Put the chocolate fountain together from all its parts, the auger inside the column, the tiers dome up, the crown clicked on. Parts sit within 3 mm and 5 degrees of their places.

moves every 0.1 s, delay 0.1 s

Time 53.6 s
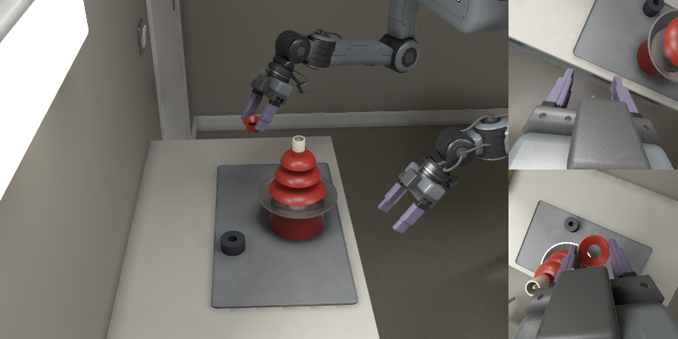C535 R498694584453582467442500581052e595676652 L572721521441579484474500596066e686649509

R541489472500494500500
R541494472499494500500
R535499476499495500500
R527502481500496499500
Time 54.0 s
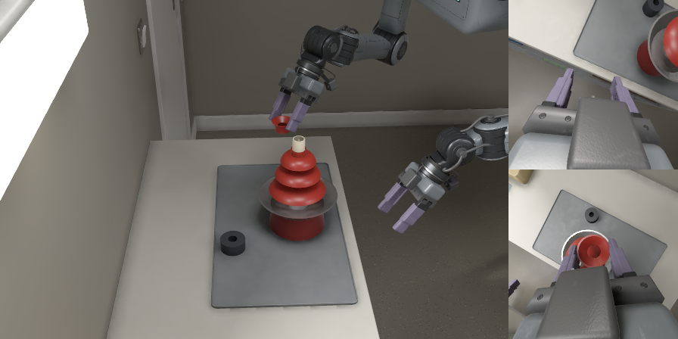C535 R516690572456582462435500576052e587675664 L572721521441579484474500596066e686649509

R514502489
R505500496
R501500500
hold
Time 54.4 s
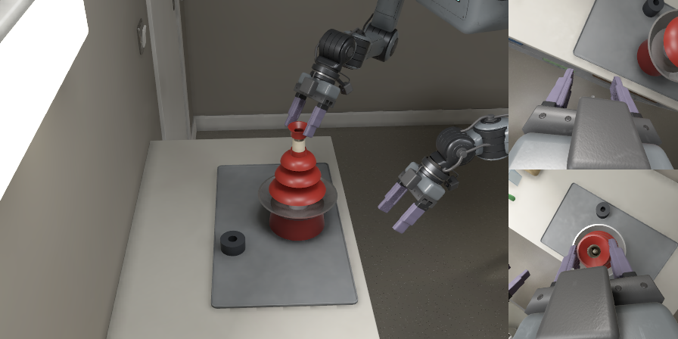C535 R522690568458582462433500574052e585674665 L571721521441579484474500596066e686649509

hold
hold
R499504500
R499507500499500500500
